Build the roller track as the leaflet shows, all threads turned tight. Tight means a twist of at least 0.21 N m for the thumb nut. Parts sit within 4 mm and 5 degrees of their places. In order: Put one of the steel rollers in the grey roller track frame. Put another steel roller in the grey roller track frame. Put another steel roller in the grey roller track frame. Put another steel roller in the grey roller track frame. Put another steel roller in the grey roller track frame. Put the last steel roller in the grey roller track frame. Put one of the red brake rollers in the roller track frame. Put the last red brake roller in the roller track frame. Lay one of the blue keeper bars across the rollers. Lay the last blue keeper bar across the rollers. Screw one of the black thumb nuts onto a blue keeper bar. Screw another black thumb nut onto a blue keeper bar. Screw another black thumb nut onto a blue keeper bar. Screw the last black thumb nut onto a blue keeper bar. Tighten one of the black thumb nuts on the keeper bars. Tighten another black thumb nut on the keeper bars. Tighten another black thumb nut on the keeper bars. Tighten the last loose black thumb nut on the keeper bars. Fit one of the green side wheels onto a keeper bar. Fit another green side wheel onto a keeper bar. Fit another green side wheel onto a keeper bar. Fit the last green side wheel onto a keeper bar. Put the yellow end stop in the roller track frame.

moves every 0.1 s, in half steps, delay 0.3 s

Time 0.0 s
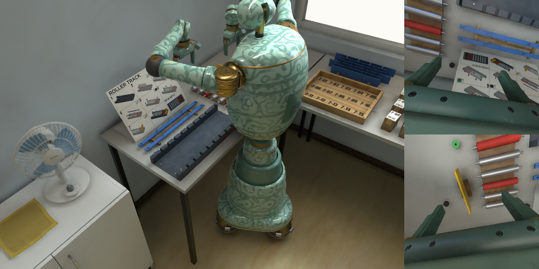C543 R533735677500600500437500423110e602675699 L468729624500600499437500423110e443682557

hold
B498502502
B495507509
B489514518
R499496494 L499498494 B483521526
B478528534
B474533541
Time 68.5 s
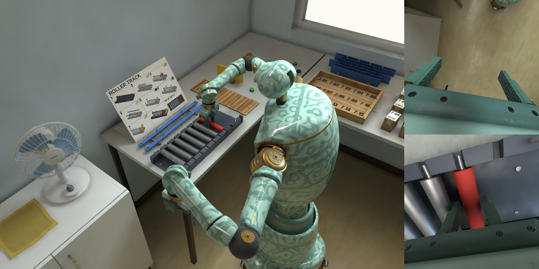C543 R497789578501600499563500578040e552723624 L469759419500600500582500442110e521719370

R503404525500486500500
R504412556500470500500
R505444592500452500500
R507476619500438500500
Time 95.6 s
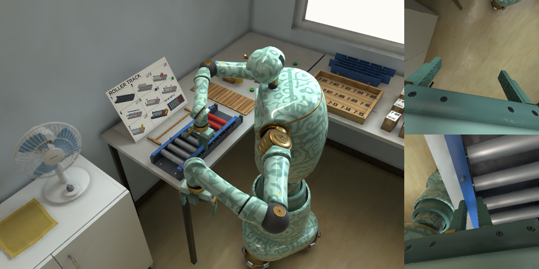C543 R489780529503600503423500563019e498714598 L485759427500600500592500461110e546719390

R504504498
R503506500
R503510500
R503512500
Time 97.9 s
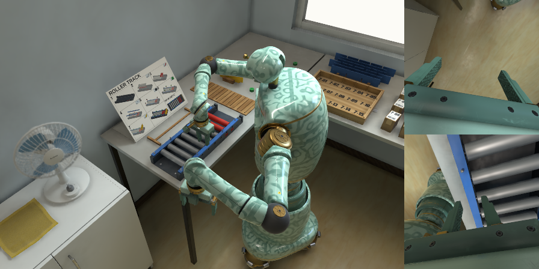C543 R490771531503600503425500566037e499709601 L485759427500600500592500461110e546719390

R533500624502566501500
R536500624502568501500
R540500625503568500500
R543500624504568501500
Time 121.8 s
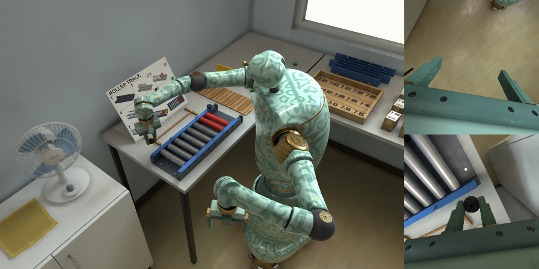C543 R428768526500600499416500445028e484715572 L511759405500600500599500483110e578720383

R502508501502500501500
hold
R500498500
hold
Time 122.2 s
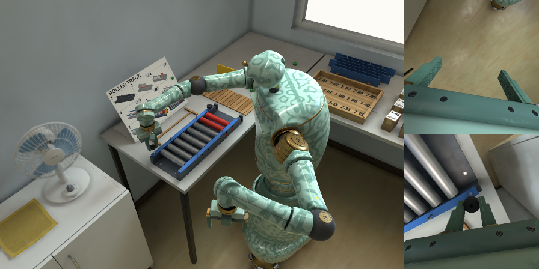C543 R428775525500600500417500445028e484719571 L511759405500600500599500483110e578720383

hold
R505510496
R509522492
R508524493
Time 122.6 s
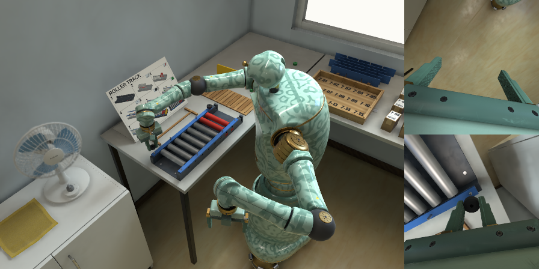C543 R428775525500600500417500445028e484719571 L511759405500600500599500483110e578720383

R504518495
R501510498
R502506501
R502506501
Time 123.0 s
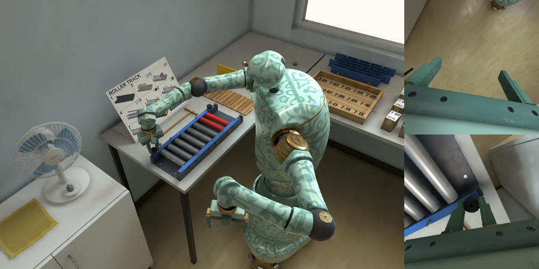C543 R429778524500600500417500445028e484721571 L511759405500600500599500483110e578720383

R502504501500502500500
R500502500500516500500
R500500500500536500500
R500500500500568500500
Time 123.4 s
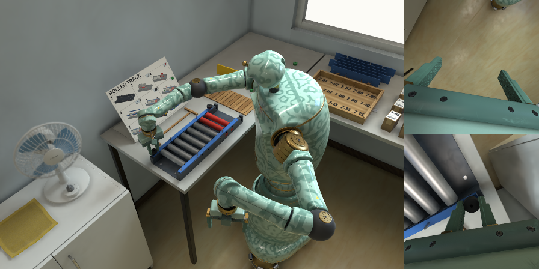C543 R429781524500600500417500445028e484723571 L511759405500600500599500483110e578720383

R500500500500594500500
R500500500499608502500
R500500500499610502500
R500500500499610502500e500514503
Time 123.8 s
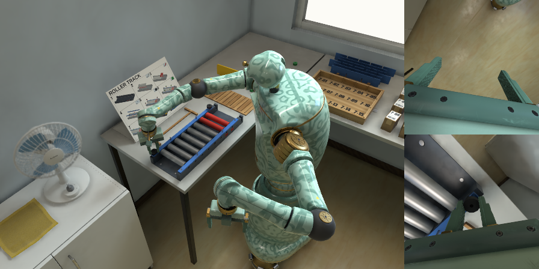C543 R429781524500600500402500478027e485723570 L511759405500600500599500483110e578720383

R500500500502610501500
R500500500502610501500
R500498500500610503500
R500498500500610503500
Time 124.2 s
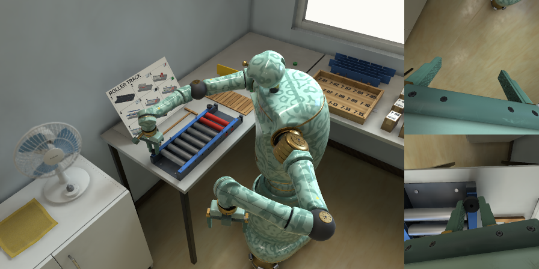C543 R429781524500600500416500555027e485725571 L511759405500600500599500483110e578720383

R500498500500610503500
R500498500502610501500
R500498500502610501500
R500498500503610502500e501498498
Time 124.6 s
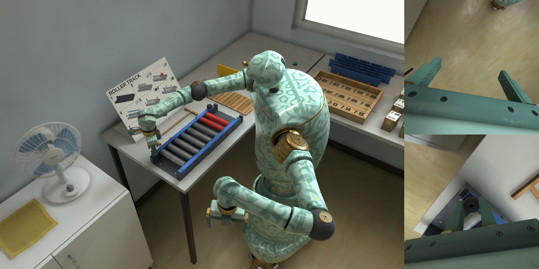C543 R429781524501600500482501598027e485727570 L511759405500600500599500483110e578719383

R500498500502610501500
R500498500502610501500e500494500
R502498501502610501500
R502498501502610501500
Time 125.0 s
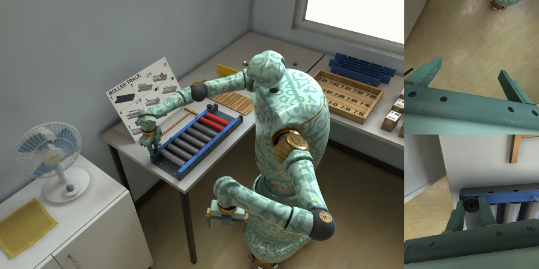C543 R429781524500600499559500581027e485728570 L511759405500600500599500483110e578719383

R502498501502610501500e500500497
R502498501502610501500
R502498501500610500500e500494497
R502498501500610500500
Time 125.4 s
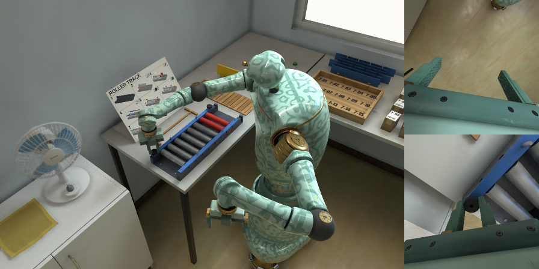C543 R429781524500600500599500513027e485728571 L511759405500600500599500483110e578720383

R502498501500610500500
R502498501500610500500
R502498501502602501500
R502492501502566501500
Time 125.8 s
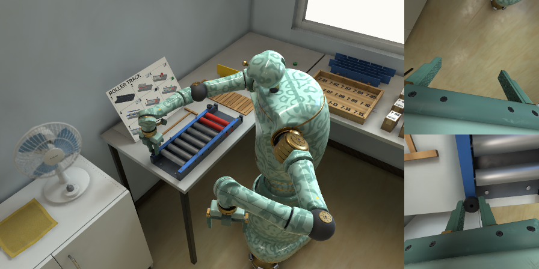C543 R429781524500600500578500438027e485728570 L511759405500600500599500483110e578719383

R502488501
R502488501499504502500
hold
hold
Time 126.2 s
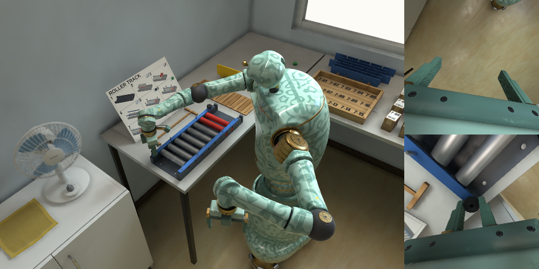C543 R429781524501600500530500405027e485729569 L511759405500600500599500483110e578719383

hold
R502488501500500500519
hold
hold
R500500500
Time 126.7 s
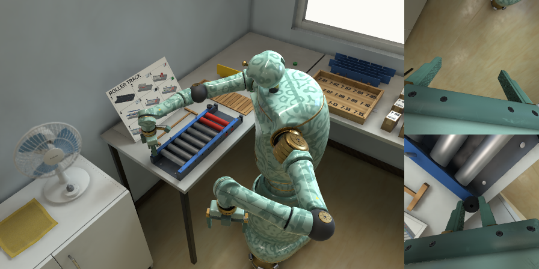C543 R429781524500600500529500404027e485729570 L510759405500600500599500483110e578719383

R500486500
R502456501
R510440513498492503500
R526446535491482508500
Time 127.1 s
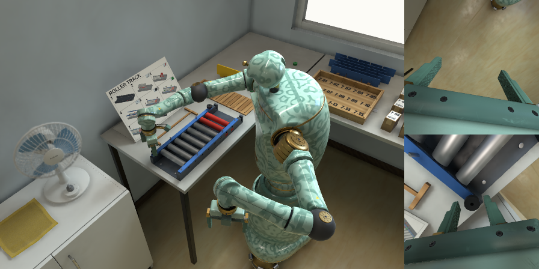C543 R429779524500600500529500404046e485728570 L511759405500600500599500483110e578719383

R540460559489474511500
R556476581486466515500
R569488594485460516500
R574496600486464515500
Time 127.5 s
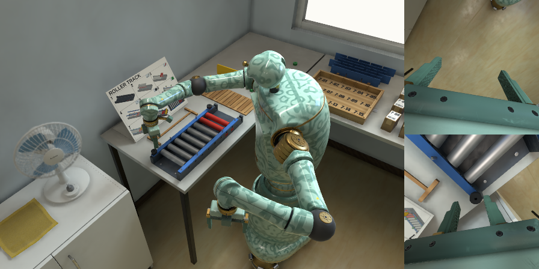C543 R432768529496600496537498407046e484725579 L511759405500600500599500483110e578719383

R576498601490472513500
R577500603494482508500
R576500604496488505500
R576502604499492502500
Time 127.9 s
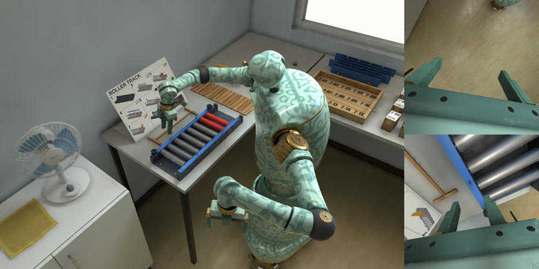C543 R446766548486598484560495420046e491731611 L511759405500600500599500483110e578719383

R578502606500494500500
R578502606500496500500
R578502606500496500500
R578500606500496500500
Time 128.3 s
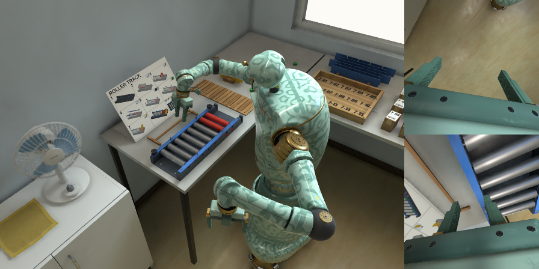C543 R462766570483597481566496425046e508733636 L511759405500600500599500483110e578719383

R575500606499496502500
R567502610499496502500
R555506616499494502500
R531508620499494502500
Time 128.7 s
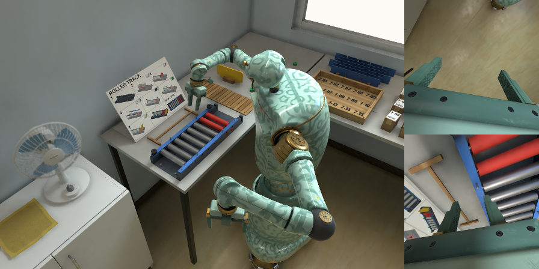C543 R478767592483596480569497427046e533727654 L511759405500600500599500483110e578719383

R506512623500494503500
R483518623499492504500e531482496
R466520623499492504500e504506501
R452520617499492504500
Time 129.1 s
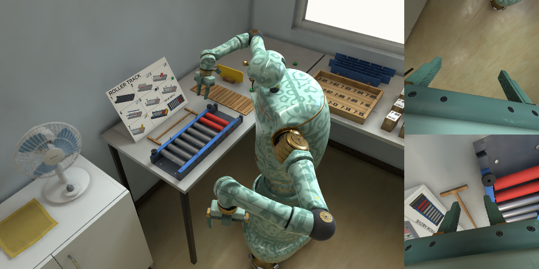C543 R487768616481596477571497430046e561708659 L511759405500600500599500483110e578719383

R446522610499492504500
R431526599499494504500
R414530585500496503500
R401532565502496501500
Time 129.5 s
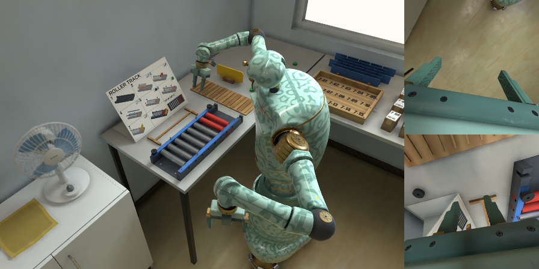C543 R480772641479594474576499435046e563707659 L511759405500600500599500483110e578719383

R398532547
R414526530
R438518515
R467508507
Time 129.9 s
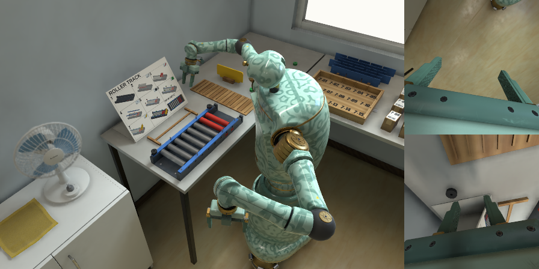C543 R461778659479594473578500438046e547720658 L511759406500600500599500483110e578719383

R487502500
hold
hold
hold
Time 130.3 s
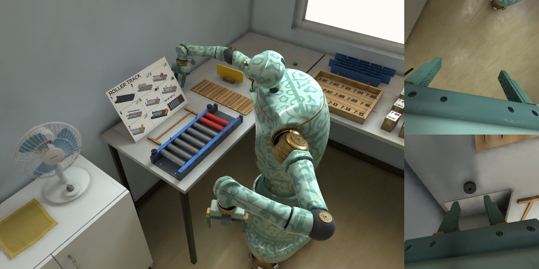C543 R451781662478594473578500438046e531729653 L511759405500600500599500483110e578719383

hold
R498522496500502500500
R496546495
R498554496
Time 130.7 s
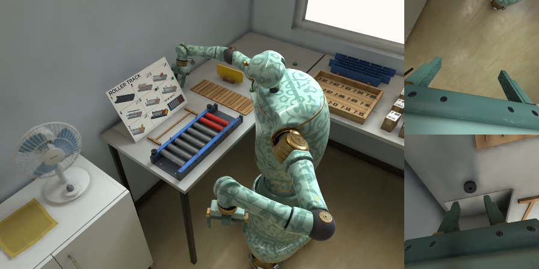C543 R450781662478594474578500437046e531729653 L511759405500600500599500483110e578719383

R500544500
R502532501
R501524498
R501512498
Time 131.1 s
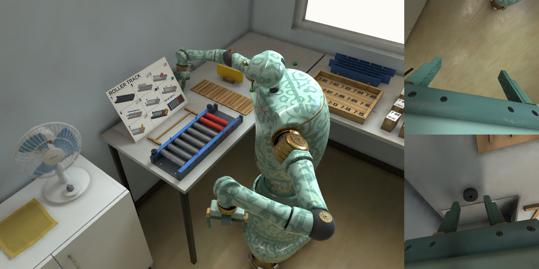C543 R450790661478594474577500437046e530732652 L511759405500600500599500483110e578719383

hold
hold
R500498500500500500460
R500500500500500500460
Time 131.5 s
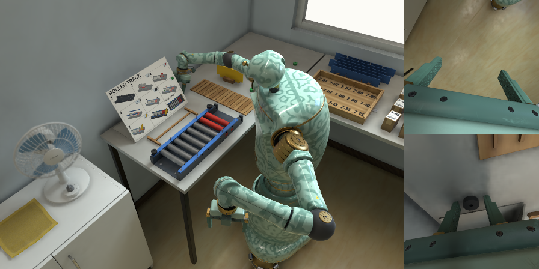C543 R450795661478594474577500437046e529734651 L511759405500600500599500483110e578719383

R500500500500500500471
hold
R502494501
R503470500
R510444497
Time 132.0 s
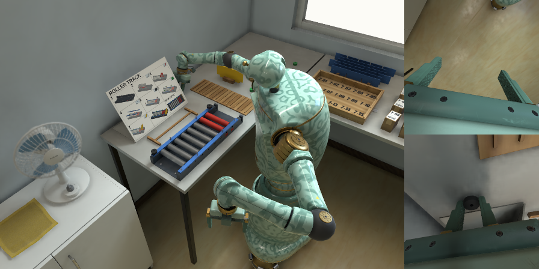C543 R450794661478594474577500437029e529734651 L511759405500600500599500483110e578719383

R543434487
R580436476
R602446460
R605456442497496500500
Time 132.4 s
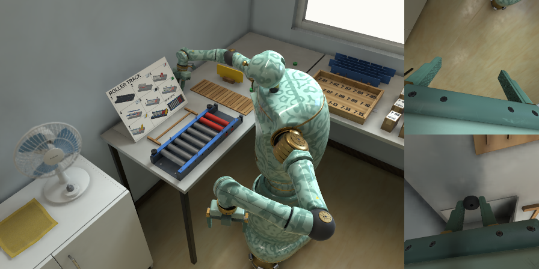C543 R450789661478594474577501437029e531732652 L511759405500600500599500483110e578719383

R596464422498492499500e588418507
R582468407497492498500e571444499
R565474393497490498500
R554478385498488499500
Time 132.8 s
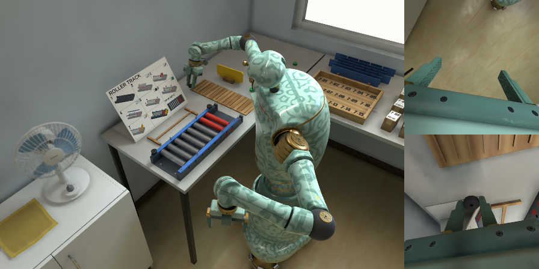C543 R472777651478594475578502438029e553714659 L511759406500600500599500483110e578719383

R543480379500486500500
R537480377498486499500
R524484374500484497500
R511488372500482497500
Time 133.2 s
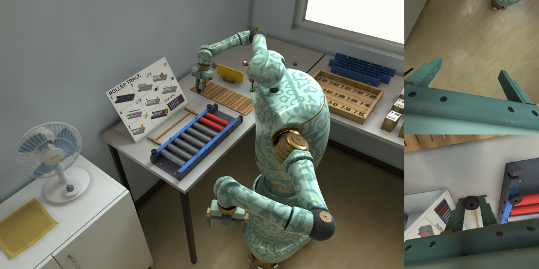C543 R485771629480594473582501443029e564705659 L511759405500600500599500483110e578719383

R495492370498482499500
R482494373497482500500
R474496374500480500500e368612469
R471498374500480500500
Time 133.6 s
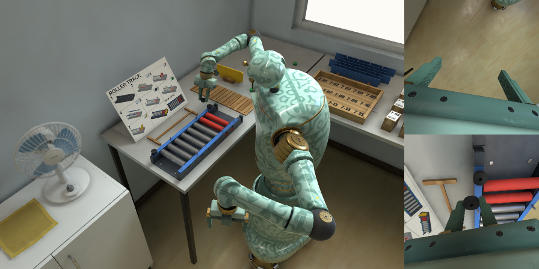C543 R489769606485595472588500452029e558709659 L511759405500600500599500483110e578719383

R469498373500480500500
R472498372498480499500
R471498374497480500500
R473498375497480500500
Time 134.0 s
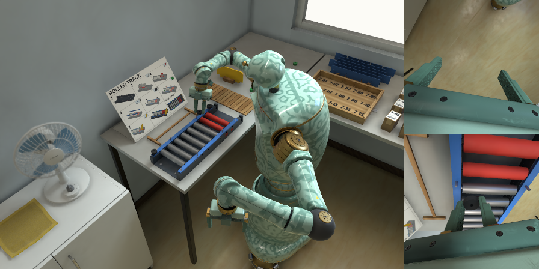C543 R483768576490595470594500467029e532730653 L511759406500600500599500483110e578720383

R471498377499480502500
R473498375499480502500
R473502375497480500500
R471506377497480500500
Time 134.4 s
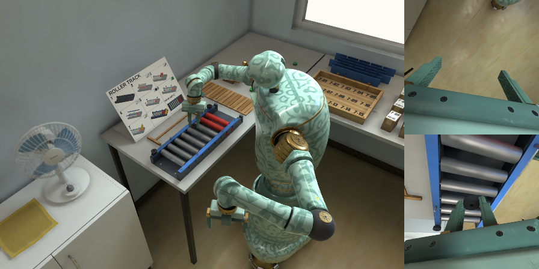C543 R477768549495595469598499481029e507739633 L511759405500600500599500483110e578720383

R471512377496482502500
R470516378496482502500
R472518382494484501500
R473518391494486501500
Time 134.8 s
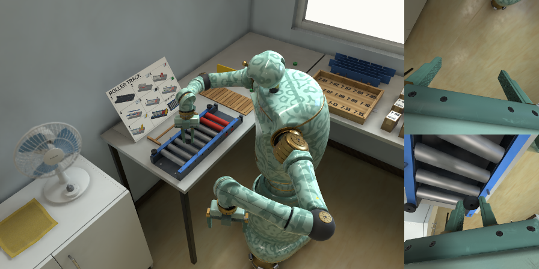C543 R472768526499595469600499494029e492740609 L511759405500600500599500483110e578720383

R479516413496488502500
R484512439498492503500
R492508468497496500500
hold
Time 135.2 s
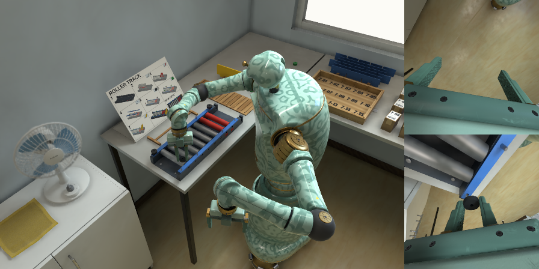C543 R465772499504594467600499507029e486739585 L511759405500600500599500483110e578720383

hold
hold
hold
hold
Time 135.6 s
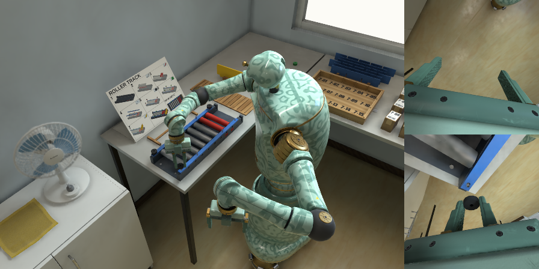C543 R464773493504594466599499510029e486739577 L511759405500600500599500483110e578720383

R499514512
R496528522
R498528519
R499518507
R502512501
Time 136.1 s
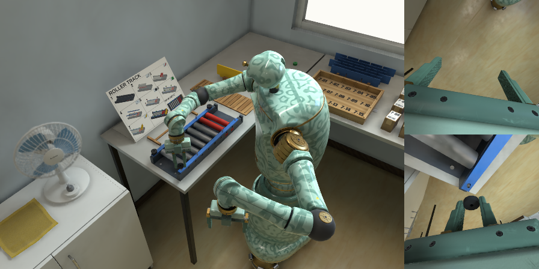C543 R463774493504594466599499510029e487740578 L511759405500600500599500483110e578720383

R501508498
R500506500
hold
R500500500
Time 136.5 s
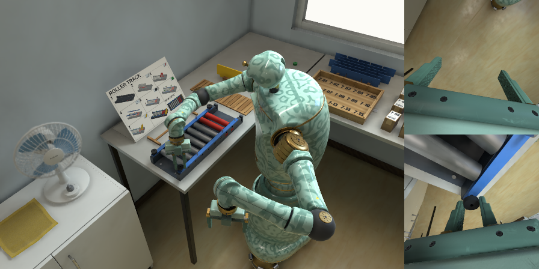C543 R463779496504594466599499510029e487743580 L511759405500600500599500483110e578720383

hold
hold
R500500500500500500517
hold
hold
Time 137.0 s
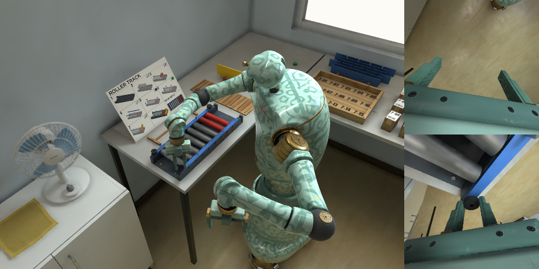C543 R463780496504594466599499510029e488743580 L511759405500600500599500483110e578720383

hold
R502484501
R500456500
R504442521500498503500
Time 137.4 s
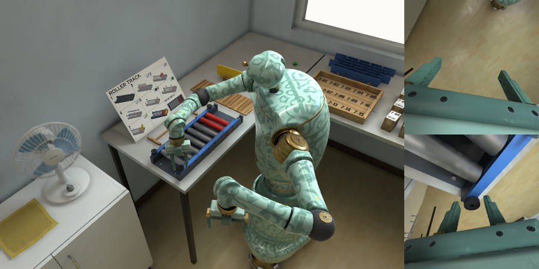C543 R463780496504594466599499510046e488743580 L511759405500600500599500483110e578720383

R514446557502494504500
R523464594502490504500
R528484615503488502500
R531500623505488504500
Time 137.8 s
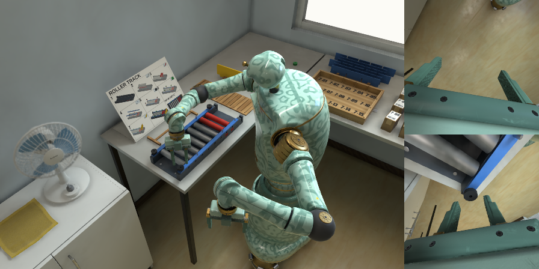C543 R464772499503594466599501511046e486739582 L511759405500600500599500483110e578720383

R534506622505488504500
R537506622505488504500
R539506623506486502500
R539506623506486502500
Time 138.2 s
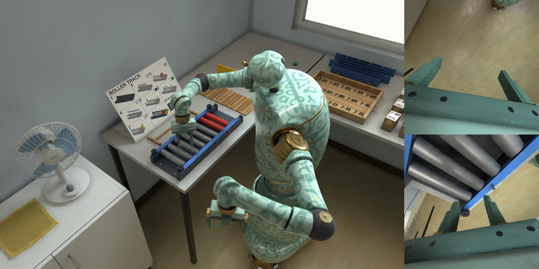C543 R469769522502595468598504519046e489737603 L511759405500600500599500483110e578720383

R539506623506486502500
R543506624505486504500
R546506621505486504500
R547506622506488502500
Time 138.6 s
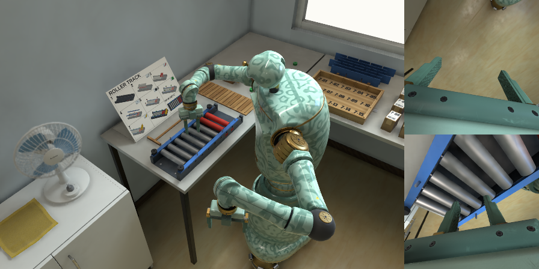C543 R477770548503596472596506528046e500736626 L511759405500600500599500483110e578720383

R548506621506488502500
R550506619506486502500
R552506619506486502500
R555504616506486502500
